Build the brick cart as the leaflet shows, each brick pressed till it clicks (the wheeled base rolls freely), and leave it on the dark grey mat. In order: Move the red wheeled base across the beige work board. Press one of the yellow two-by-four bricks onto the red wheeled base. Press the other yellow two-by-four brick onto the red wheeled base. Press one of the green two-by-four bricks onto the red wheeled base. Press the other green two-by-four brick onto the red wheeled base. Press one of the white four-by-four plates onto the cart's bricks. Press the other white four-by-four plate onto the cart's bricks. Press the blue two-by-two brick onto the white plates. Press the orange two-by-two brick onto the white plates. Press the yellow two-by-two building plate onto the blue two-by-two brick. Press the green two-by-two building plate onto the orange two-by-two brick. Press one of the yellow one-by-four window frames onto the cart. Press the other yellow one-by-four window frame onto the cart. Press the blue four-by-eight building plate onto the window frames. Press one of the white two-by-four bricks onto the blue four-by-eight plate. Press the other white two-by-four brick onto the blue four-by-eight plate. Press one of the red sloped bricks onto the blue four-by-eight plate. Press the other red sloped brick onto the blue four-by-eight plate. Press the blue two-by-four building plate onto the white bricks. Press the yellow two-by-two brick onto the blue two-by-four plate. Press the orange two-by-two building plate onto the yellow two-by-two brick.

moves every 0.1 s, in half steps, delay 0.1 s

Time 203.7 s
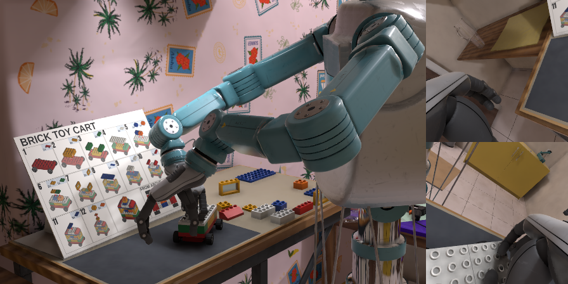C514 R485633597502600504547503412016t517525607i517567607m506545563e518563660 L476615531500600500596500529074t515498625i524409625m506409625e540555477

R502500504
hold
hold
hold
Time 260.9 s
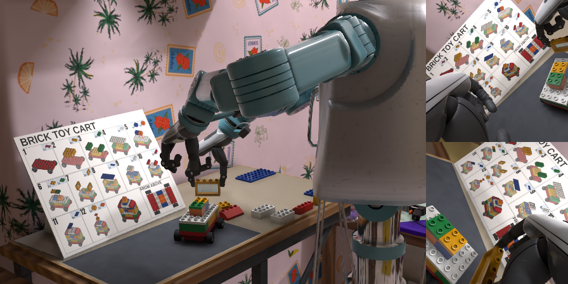C514 R492619624501600500401501517037t514511624i517582626m506545563e555575686 L479598568500600500573500432017t517476607i517431608m506456574e517536483

R496514476502512501500
hold
Rt506539490
hold
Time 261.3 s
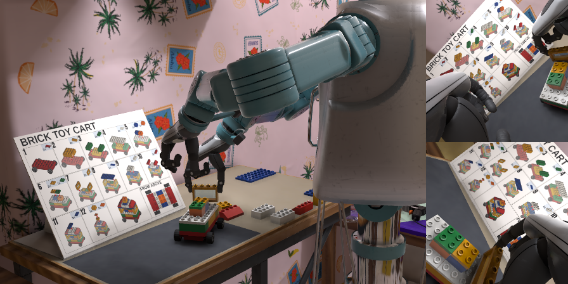C514 R491621620501600500403501524037t512511624i518582626m506545563e552576677 L479598568500600500573500432017t517476607i517431608m506456574e517536482

hold
L505516519500516500500t499505500i499494500
L511532541500532500500t499507500i499493500
Rt506539490i501461489 L517544556500542500500
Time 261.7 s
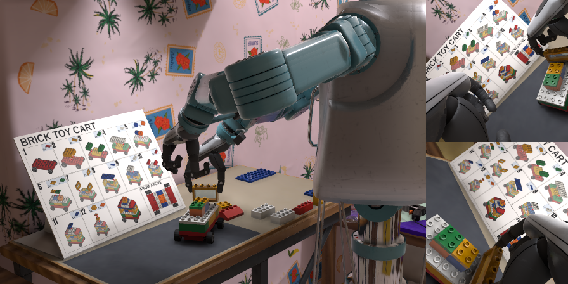C514 R491621620501600500403501524037t514511624i518582626m506545563e552576677 L480600571500600500568500427021t517478607i517428608m506456574e517537483

L517548562500548500500e459530539
L518552568501552498500
R500500500 L518550568500552500500
L519548563500548500500
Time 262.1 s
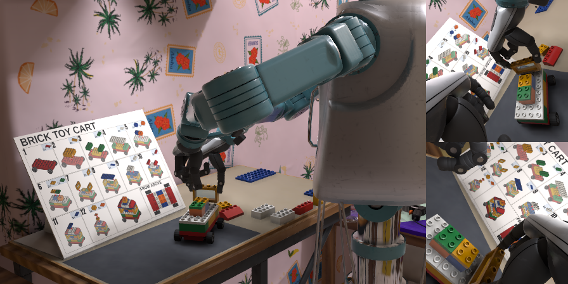C514 R491621620501600501403501524038t517511624i513582625m506545563e552577677 L484611584500600500538500407028t516483607i516424608m506456574e508544492

L515544555502544501500
L510538539502536501500
L505536522500528500500
L503536510500516500500
